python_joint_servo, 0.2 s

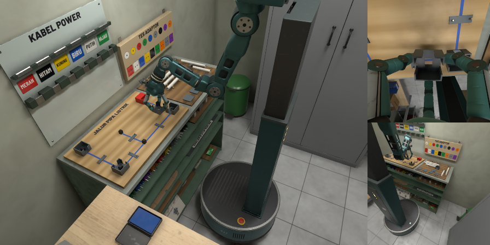R joints -14 12 110 24 -89 147, 455 143 958, 0 0 -100, -59 -81 0, 58, tips 0 -39 152, 33 19 152, -30 17 151. Torso joints 773. Base. Camera -208 988 1823, 38 -62 -68, -88 -47 -6
arm.servo_j([-0.251, 0.207, 1.917, 0.425, -1.556, 2.568])
arm.gripper.move(0.058)
arm.move_thumb(0.000, -0.039, 0.152)
arm.move_index(0.033, 0.019, 0.152)
arm.move_middle(-0.030, 0.017, 0.151)
torso.move(0.773)
base.move(0.000, 0.000, 0.000)

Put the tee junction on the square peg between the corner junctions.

arm.servo_j([-0.397, 0.237, 1.873, 0.371, -1.503, 2.654])
arm.gripper.move(0.044)
arm.move_thumb(0.000, -0.024, 0.148)
arm.move_index(0.016, 0.006, 0.146)
arm.move_middle(-0.017, 0.007, 0.146)
base.move(0.000, 0.000, -0.001)
